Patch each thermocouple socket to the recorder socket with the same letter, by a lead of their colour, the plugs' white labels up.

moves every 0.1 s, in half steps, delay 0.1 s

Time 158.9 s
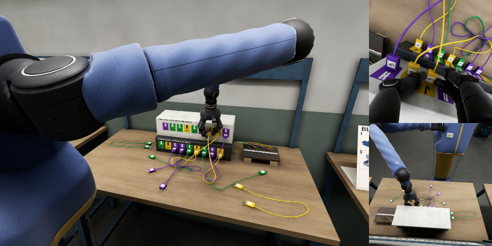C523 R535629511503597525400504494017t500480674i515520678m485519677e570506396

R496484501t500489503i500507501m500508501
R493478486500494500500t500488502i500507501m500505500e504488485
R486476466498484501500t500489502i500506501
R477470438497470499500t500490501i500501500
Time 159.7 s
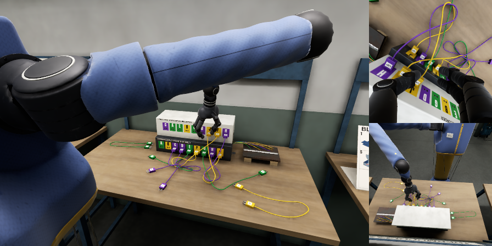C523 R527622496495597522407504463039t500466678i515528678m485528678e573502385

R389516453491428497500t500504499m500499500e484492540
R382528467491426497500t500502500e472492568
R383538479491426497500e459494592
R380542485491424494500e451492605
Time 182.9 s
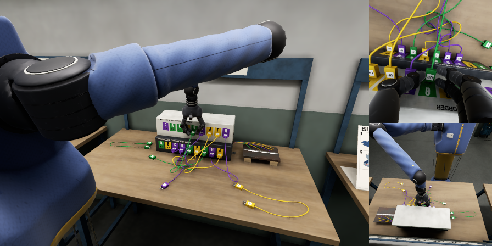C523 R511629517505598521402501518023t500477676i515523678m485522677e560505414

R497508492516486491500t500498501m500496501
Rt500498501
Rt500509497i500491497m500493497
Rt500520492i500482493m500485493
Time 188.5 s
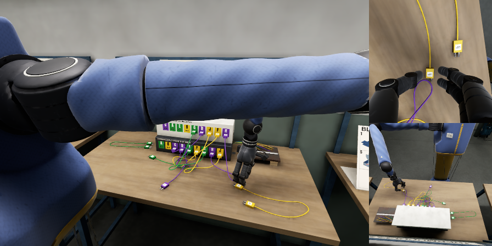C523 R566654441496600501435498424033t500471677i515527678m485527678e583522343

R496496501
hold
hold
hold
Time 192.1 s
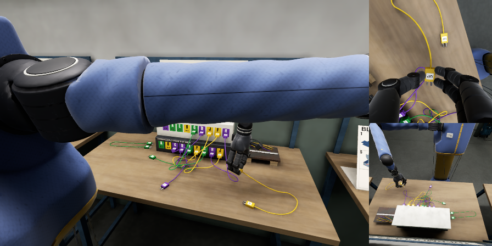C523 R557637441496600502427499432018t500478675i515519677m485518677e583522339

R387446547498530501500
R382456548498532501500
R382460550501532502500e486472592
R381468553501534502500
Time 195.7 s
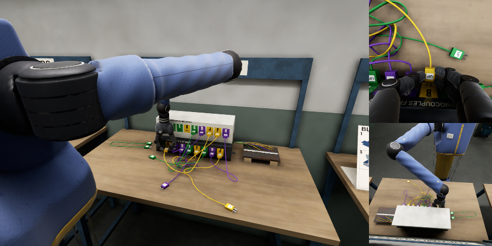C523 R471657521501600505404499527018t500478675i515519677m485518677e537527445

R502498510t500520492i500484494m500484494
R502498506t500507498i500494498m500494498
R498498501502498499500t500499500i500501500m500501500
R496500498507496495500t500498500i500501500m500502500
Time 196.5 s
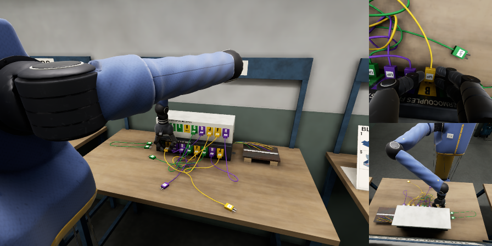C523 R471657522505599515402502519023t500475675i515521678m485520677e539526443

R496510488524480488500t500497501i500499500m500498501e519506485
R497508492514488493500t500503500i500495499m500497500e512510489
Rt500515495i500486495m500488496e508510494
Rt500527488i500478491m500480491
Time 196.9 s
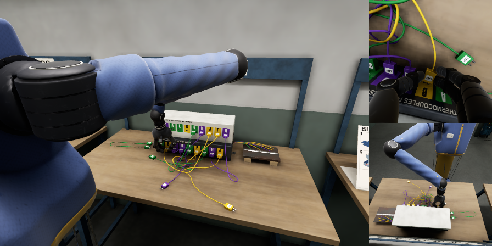C523 R470658521510594532401508507023t500475675i515522678m485519678e541526441

R498504497t500529487i500476490m500480491
R499502496i500475490m500480491
R499500496
hold
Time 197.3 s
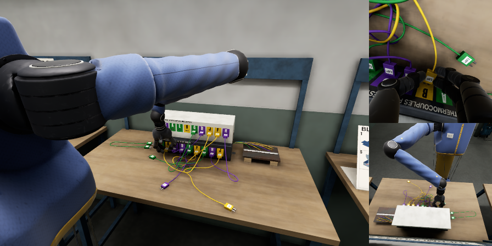C523 R471659520510594532401508507017t500478675i515520677m485517677e542527440

Ri500477491
hold
hold
R503496501490492502500
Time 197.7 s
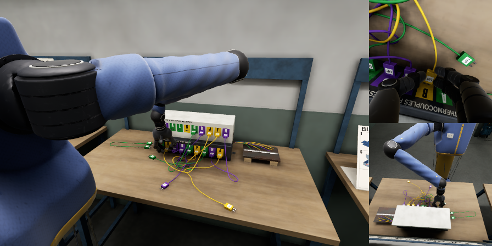C523 R471659520509594532401508506017t500479675i515518677m485517677e542527440

R507492503481484504500
R506492505483486504500
R504494509494492502500
R504496512500496500500
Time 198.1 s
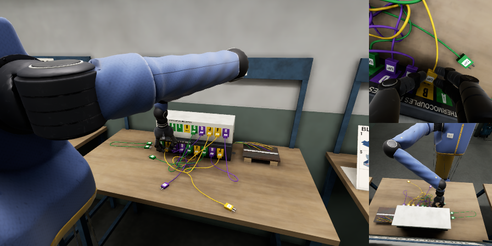C523 R471658521505597524400506498016t500480674i515518677m485517677e542525440

R504496517500496500500
R506496520
R506498520
Rt500527487i500477490m500477490
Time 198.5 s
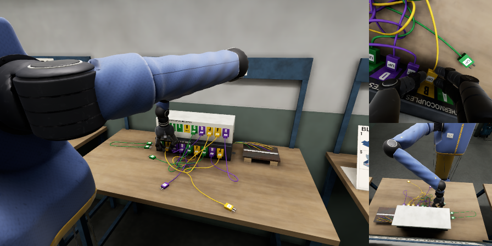C523 R472658522504597522400505495016t500480674i515519677m485518677e542525440

R502498513
hold
hold
R500498507t500524489i500479492m500480492
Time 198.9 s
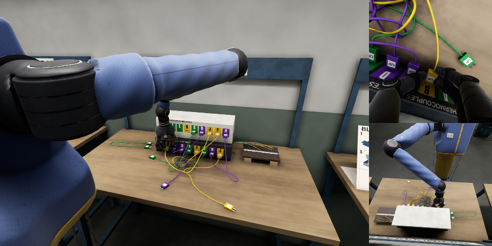C523 R472658522504597522400505494016t500480674i515519677m485518677e542525440

R498498501t500513495i500489496m500490496
Rt500499501i500501500m500502500
R497496502t500495502i500505501m500506501
R497490502t500494502i500505501m500506501e498494501
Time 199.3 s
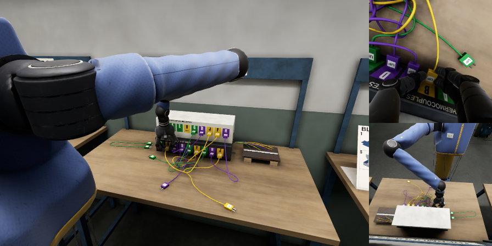C523 R472658522504597522400505494018t500480675i515520677m485520677e542525440

R496482501t500490502i500508501m500508501e500492500
R494468495503504501500t500490502i500508501m500505500e505484494
R494454485501508502500t500491501
R490434468498518501500t500497501i500501500
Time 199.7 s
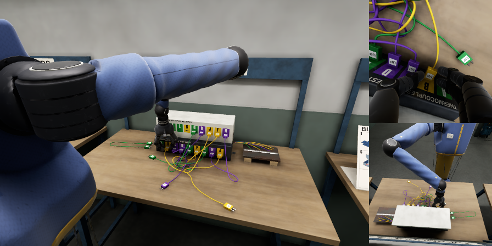C523 R472655522504597523400505496033t500472677i515527678m485527678e542522440

R486412459497532499500t500502500i500499500
R485396447496542501500e498444494
R491392438494548502500e504436485
R508400424495552503500e516442470
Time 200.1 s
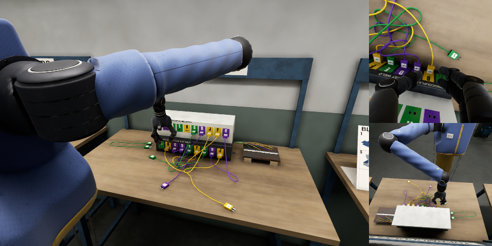C523 R470638514508597521401504516035t500470677i515528678m485527678e543513437

R525420410493556505500
R549446398493560505500
R563476395493562505500e549488434
R572502397493564505500e543462432
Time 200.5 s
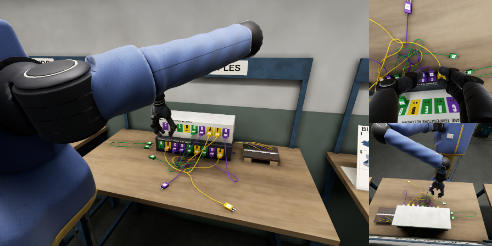C523 R475621496512598515415502553034t500471677i515528678m485528678e550504428

R576516399493566505500e541450425
R577522400496566505500e550482414
R580526401497566507500e565520397
R583528401497566507500e569536386
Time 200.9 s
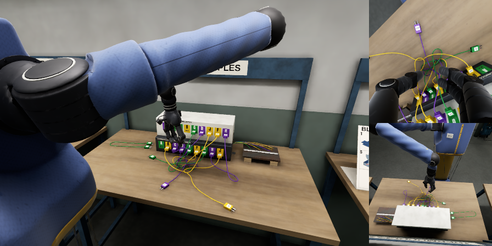C523 R491624475513599507448501585034t500471677i515528678m485528678e560497412

R583526401499566506500e563542383
R578526402499564506500e560542373
R578526402501562504500e553544366
R578526402501558504500e546546356
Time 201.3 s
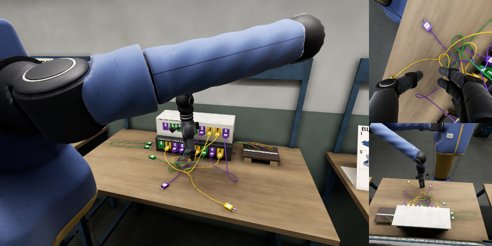C523 R509630455509600501493499600034t500471677i515528678m485528678e573505386

R578524405502556503500e538548352
R576526406502552503500e529550349
R576528406502550503500
R574534410501546502500
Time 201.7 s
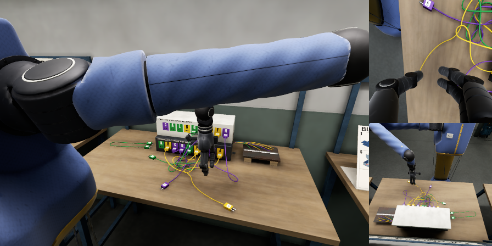C523 R526636434506600500534498594034t500471677i515528678m485528678e582514355

R573540413503542501500
R560550425503530501500
R543554443502516499500
R524548468499506498500
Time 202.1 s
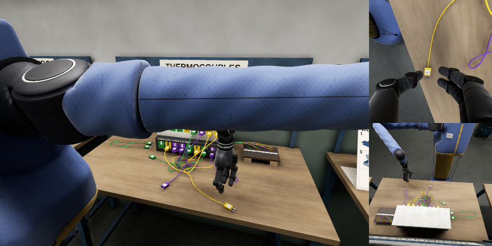C523 R541645416504600500560498580034t500471677i515528678m485528678e582526325

R508536487499502498500
R499518498
hold
hold
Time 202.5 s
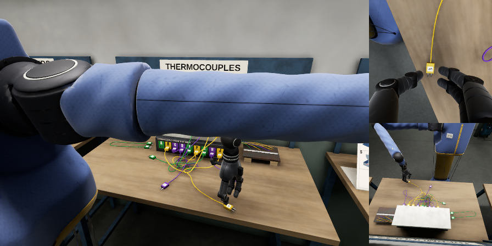C523 R544654412504600499563498578034t500471677i515528678m485528678e582529322

hold
R496512501500502500500e499492506
R495530503e501498512
R495540503
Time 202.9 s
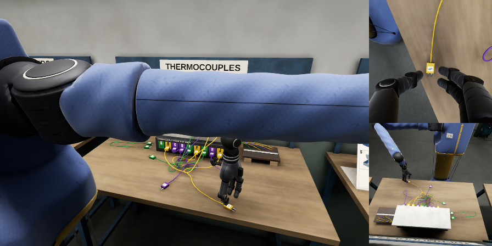C523 R544655412504600500563498578034t500471677i515528678m485528678e582528322

R496540501
R497528499
R496520498t500505499i500495499m500496500
R498514497t500506499i500494499m500491500e498512494
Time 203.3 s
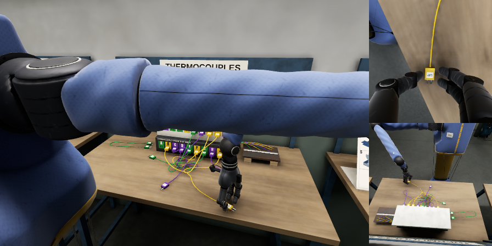C523 R544663413504600499563498577034t500471677i515528678m485528678e582529327

R497508499t500506500i500495500m500496501
R497504499502502499500t500505500i500496500m500495500
Ri500496500m500496500
Rt500501500i500499500m500499500
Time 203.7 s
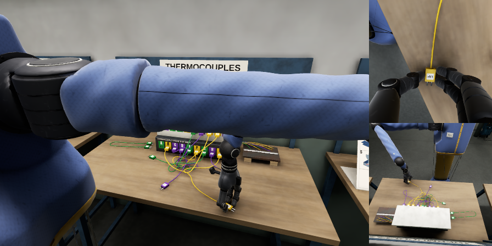C523 R543665412504600499564498577024t500476677i515522678m485522678e582530327

R499504503502500499500t500512496i500492497m500491497
Rt500523490i500484493m500483493
Rt500529486i500479491m500479490
Rt500527487i500480492m500480491
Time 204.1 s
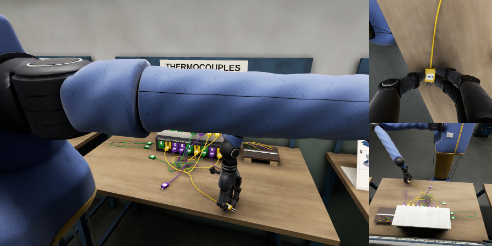C523 R544665412504600499564499577020t500477676i515520677m485519678e582530327

Rt500528487i500479492m500478491
R499500498t500529486i500478491
R500488500m500477490
R498470501502498499500
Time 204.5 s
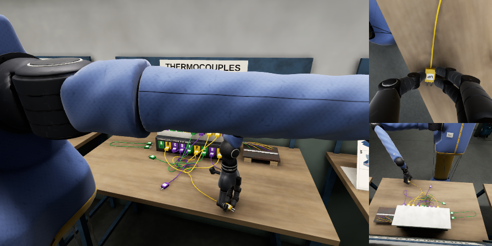C523 R544665412504600499564498577018t500479675i515520677m485519677e582530327

R493442507502486499500
R486418515499472498500
R476404539499460498500
R464406564499450498500
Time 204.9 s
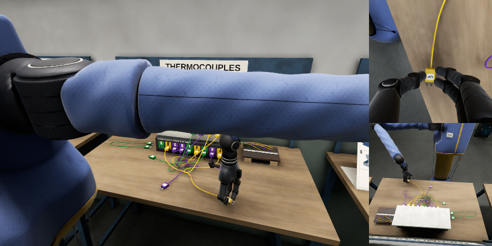C523 R543655414504600500556497583018t500479675i515520677m485519677e582529324

R451420587499442498500e505468591
R443436600497436499500e504460614
R441450609497432499500
R439462608500432500500
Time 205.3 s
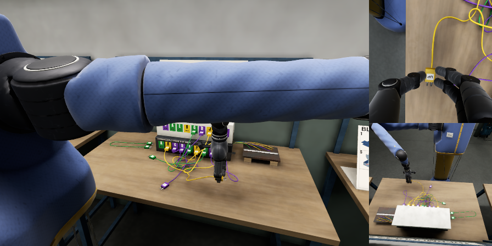C523 R534638431504600502518497598018t500479675i515520677m485519677e583523342

R439466608500430500500
R439466605500430500500e479470614
R440466607502430499500e474470610
R440464610502430499500e471470605
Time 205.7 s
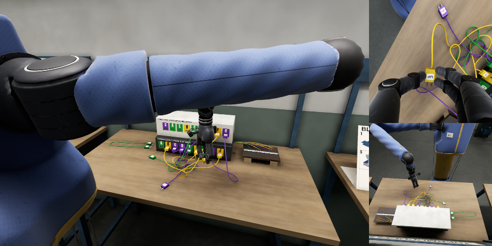C523 R522631454503600503467498594018t500479675i515520677m485519677e580516370

R438466611500430500500e465472607
R440468610502432499500e458474605
R440468610503436501500e452454599
R443472610503442501500e443448600
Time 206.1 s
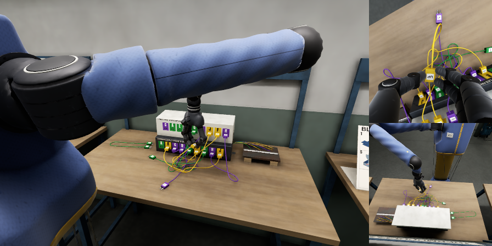C523 R510625478502600504425499566018t500479675i515520677m485519677e571509394

R450482617502446499500e438466604
R460498618502454499500e441492597
R477514604503470501500e451508577
R492526583503484501500
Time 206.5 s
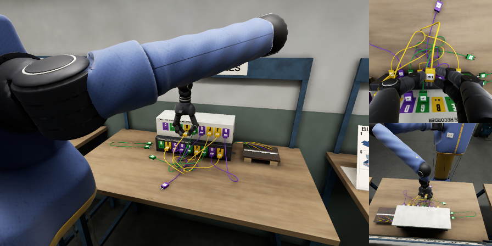C523 R500622503500600504405498533018t500479675i515520677m485519677e558501416

R502526555
R504520531
R502510510
hold
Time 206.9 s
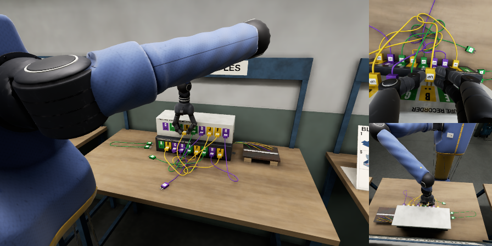C523 R499627517499600504403498525018t500479675i515520677m485519677e552504426

hold
hold
hold
hold
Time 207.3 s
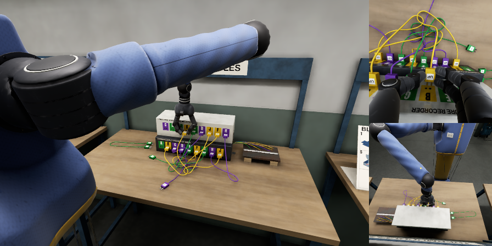C523 R499628517499600505403498526018t500479675i515520677m485519677e552504426

R499498498
hold
hold
hold
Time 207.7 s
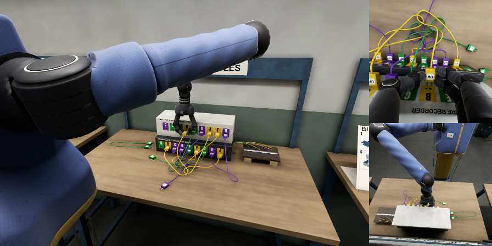C523 R500628517499600505403498526018t500479675i515520677m485519677e552504425

R501498502
R503498508498498501500
R502498510
R501498509
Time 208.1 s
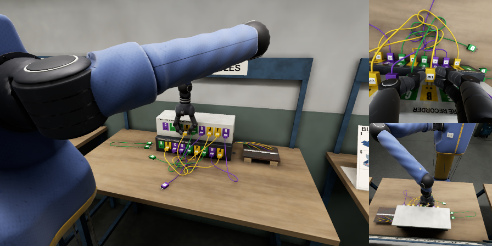C523 R500628518499600505403497526018t500479675i515520677m485519677e552504426

R500498507
R501498509
R502498510
R502498510t500522491i500482494m500482493
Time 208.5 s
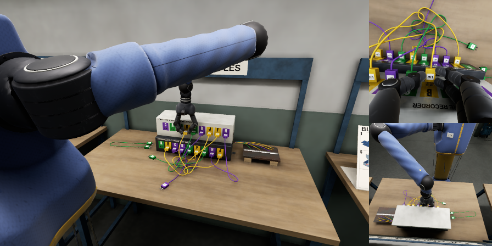C523 R501628520498600504403497525018t500479675i515520677m485519677e551505427

R500498507t500508497i500494498m500494498
R497498499502500499500t500499500i500501500m500501500
R495500496507496495500t500499500m500501500
R495502493514492493500t500499500
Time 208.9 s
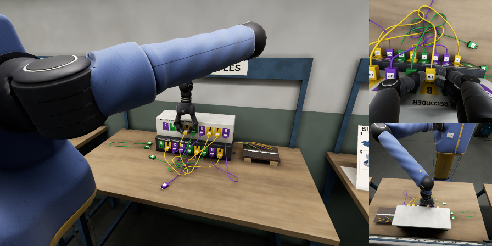C523 R501628521499600504403498525020t500478675i515522678m485520678e551505428

R493506490524484488500e521502474
R494508487530478484500e527502465
R494510487530478484500e528508463
R494510487527482486500t500496501i500501500m500497500e530516462
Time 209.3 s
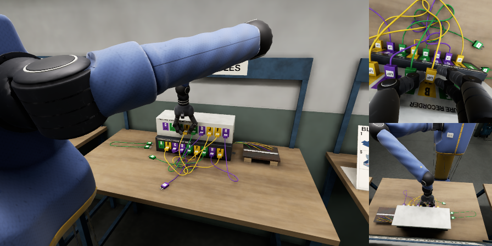C523 R500629520506598519401503515022t500477675i515524678m485521678e554504423

R496508491517488493500t500507498i500492498m500493498e521514474
Rt500519493i500483494m500484494
Rt500529487i500476491m500478490
Ri500480492m500478490
